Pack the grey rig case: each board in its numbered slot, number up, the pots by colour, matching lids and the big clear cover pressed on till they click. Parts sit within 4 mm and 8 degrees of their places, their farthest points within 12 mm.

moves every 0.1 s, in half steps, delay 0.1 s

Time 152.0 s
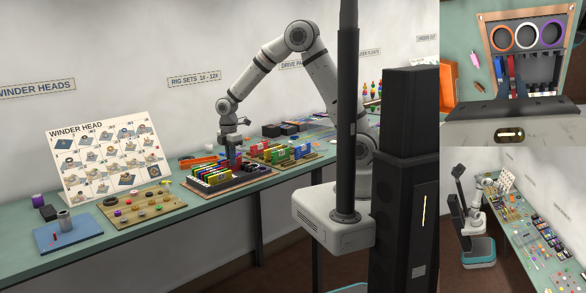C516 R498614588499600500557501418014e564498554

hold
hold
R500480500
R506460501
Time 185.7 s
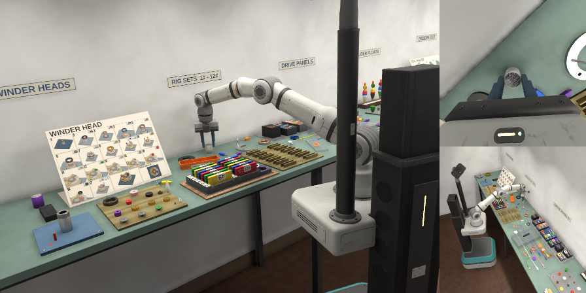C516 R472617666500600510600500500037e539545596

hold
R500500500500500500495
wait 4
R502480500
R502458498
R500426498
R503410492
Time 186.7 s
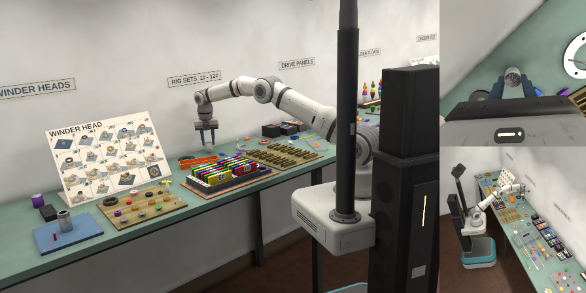C516 R473613666500600510600500500037e540544596

R520414469500504500500
R537434442500506500500
R549462422500508500500
R557488413498510500500
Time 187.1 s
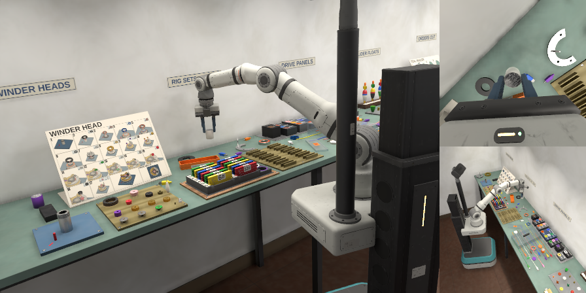C516 R476596659500599510600501497037e544531590

R559500409498512500500
R560498407500510500500
R558500407500510498500
R560500407498510498500
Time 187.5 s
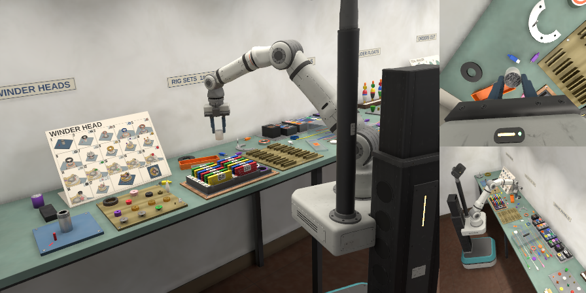C516 R488595641500599510599501490037e556510575

R558500407498512500500
R559500409498512500500
R557500409498510500500
R557500409498510500500
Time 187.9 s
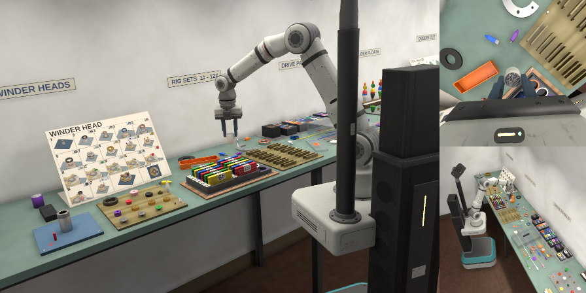C516 R501595621501599510598501482037e568499562

R557500409498510500500
R557502411498510500500
R551514420500510498500
R543528433500510498500
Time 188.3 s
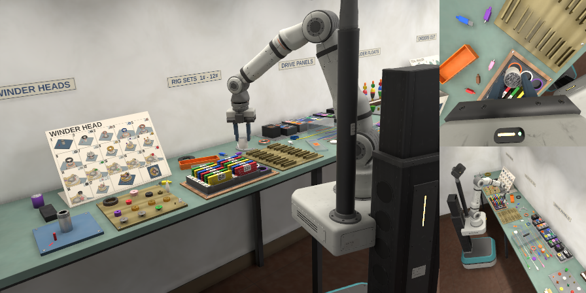C516 R513595602501600509597501474037e580491550

R526546458
R511556482
R503550494
R500534498
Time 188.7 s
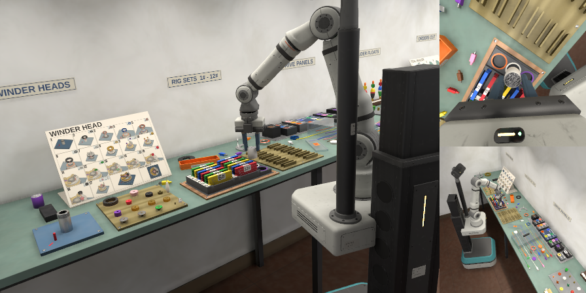C516 R519604592502600509595501470037e582490547

R500516500
hold
hold
hold
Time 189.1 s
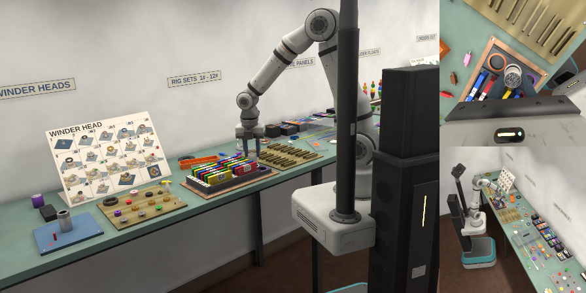C516 R519609592502600509595501470037e580491548

R500506500
R500514500
R500522500
R500524500
R500522500
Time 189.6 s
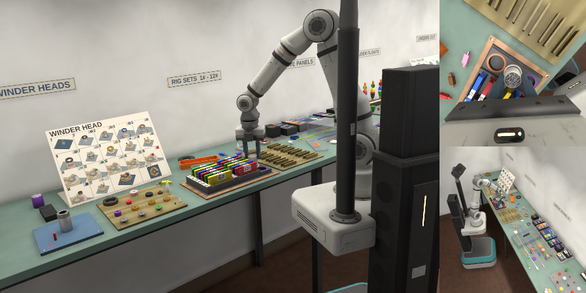C516 R519611592502600509595501470037e578492549

R502516500
R500508500
R500502500
hold
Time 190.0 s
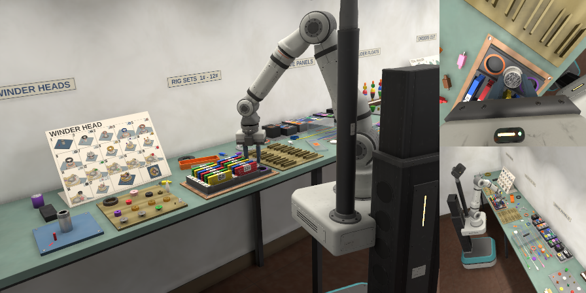C516 R519615592502600509595501470037e576492551

hold
R500502500500500502510
R500502500500500502505
R500502500500500500500
hold
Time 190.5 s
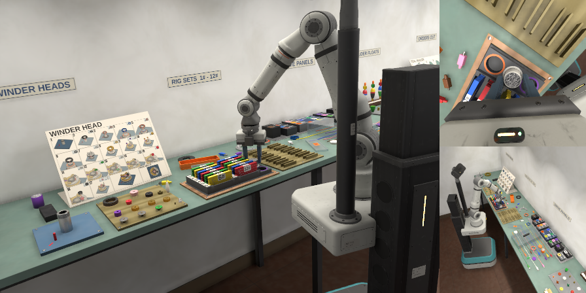C516 R520615592502600509595501470046e576492551

R500498500
hold
hold
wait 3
R500478500
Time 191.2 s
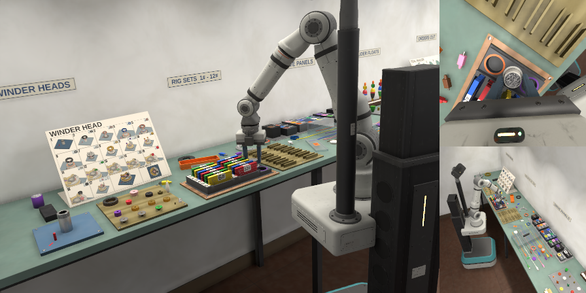C516 R519615592502600509595501470042e576492551

R506456503
R529440509500506500500
R558436519502514498500
R584452528503518496500
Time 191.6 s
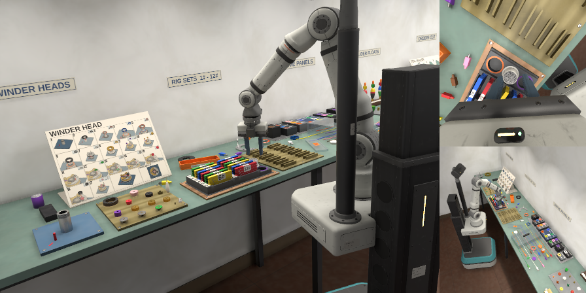C516 R523606593502600509595501468042e582490548

R602474533503520494509
R607486536503522494500
R609486536505522495500
R609486536505522495500
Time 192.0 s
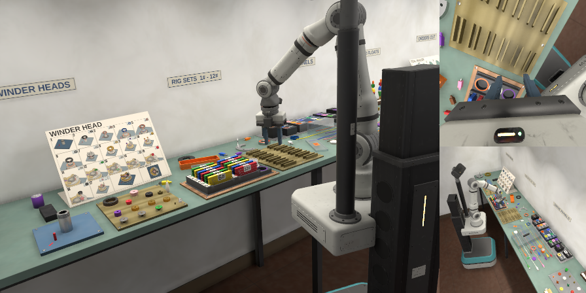C516 R545599601506599511589500454050e595488542

R609488538505522493500
R609488538503522492500
R609488536503522494500
R609488536505524495500
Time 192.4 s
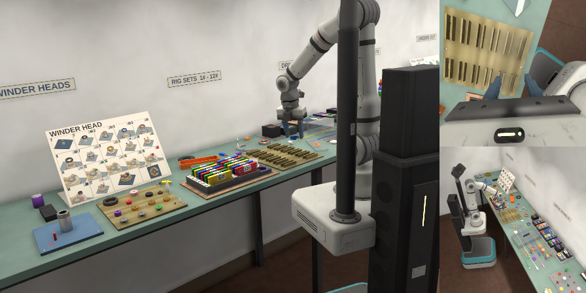C516 R568597609512599512580498440051e602487537

R609486536505524495500
R609486538505522493500
R609488538505522493500
R609488538503522494500
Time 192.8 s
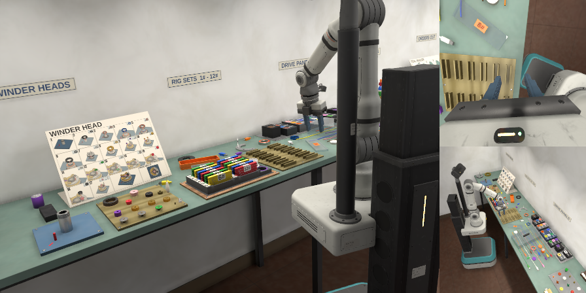C516 R592594617517598513568498427051e605487533

R609486536503522494500
R609486538505522493500
R609488538505522493500
R609486538503524494500
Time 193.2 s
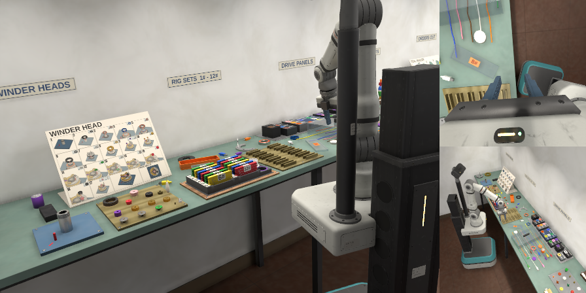C516 R615591624522597513556498417051e605487536

R609488538503524494500
R609488538505522493500
R609486538505522493500
R611486539503522494500
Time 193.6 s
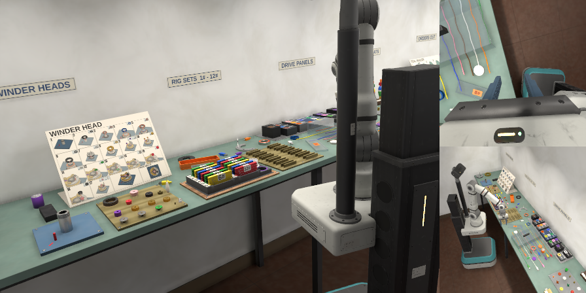C516 R638588632527596511541499409051e607487544

R609488538503522494500
R603488537505520495500
R592488533505518495500
R569492525503514494500
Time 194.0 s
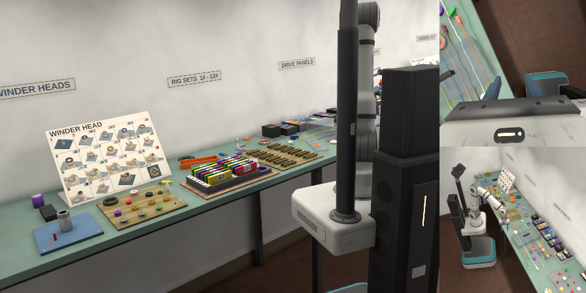C516 R660585640532594509526500403051e612489554

R544496516501510496500
R519498508
hold
hold
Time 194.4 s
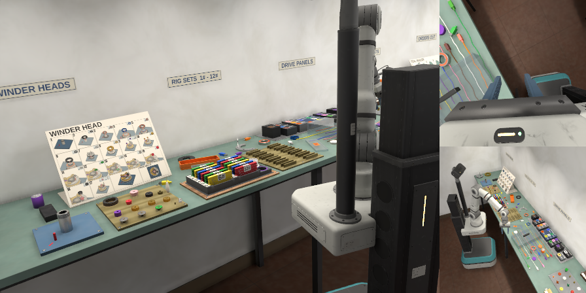C516 R668584643534594507520500402051e616491559

R500500500
hold
B500500504
B500500510
B500500520
R498500500 B499500530
R498500502 B499500540
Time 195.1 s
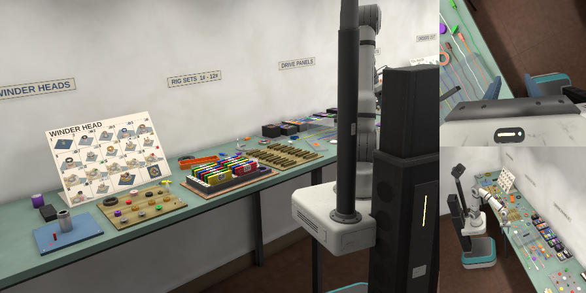C516 R667584643534594508521501402051e615491560

B499501550
B500501560
R498500500 B499501570
R498500500 B499501578
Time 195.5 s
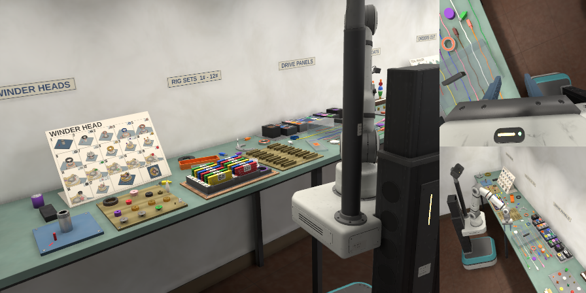C516 R655584648533594511530500405051e612491560

B499502586
B499502594
R500500500500498500500 B499502601
R500500500 B499503605
